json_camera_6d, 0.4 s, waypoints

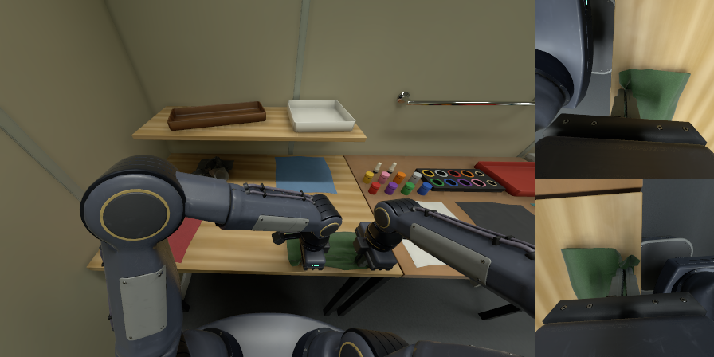R 275 243 528, 0 74 67, 1 67 -74, 5. L 110 243 528, 0 74 67, 0 -67 74, 3. Base. Head 0 42. Camera 549, 0 -74 -67
{"right": {"position": [0.275, 0.243, 0.528], "rotation": [1.000, -0.005, 0.006, 0.008, 0.673, -0.740], "gripper": 0.005}, "left": {"position": [0.110, 0.243, 0.528], "rotation": [-1.000, -0.001, -0.004, -0.002, -0.669, 0.743], "gripper": 0.003}, "base": [0.000, 0.000, 0.000], "head": [-0.001, 0.735]}

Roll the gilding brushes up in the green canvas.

{"right": {"position": [0.275, 0.233, 0.523], "rotation": [1.000, -0.003, 0.006, 0.006, 0.672, -0.740], "gripper": 0.003}, "left": {"position": [0.109, 0.233, 0.522], "rotation": [-1.000, -0.003, -0.005, -0.002, -0.668, 0.744], "gripper": 0.000}, "base": [0.000, 0.000, 0.000], "head": [-0.001, 0.736]}
